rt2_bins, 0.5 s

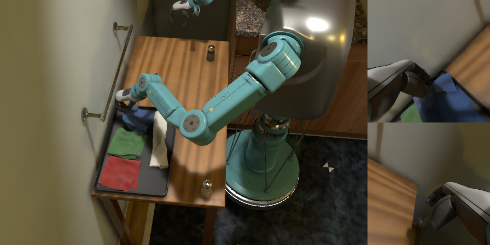R 567 -258 122, 14 -2 -99, 98 -12 14, 45, tips 15 16 124, 21 77 125, 4 77 125. L 584 283 73, 5 1 -100, -99 -16 -5, 0, tips 15 -45 123, 22 -56 125, 4 -55 124. Base. Camera 83 983 1107, 20 -56 -81, -94 -34 0

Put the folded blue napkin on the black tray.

0 128 128 128 128 128 128 135 128 128 128 128 128 128 128 128 128 138 132 108 128 127 149 255 128 128 128 128 128 128 128 128 128 128 128 128
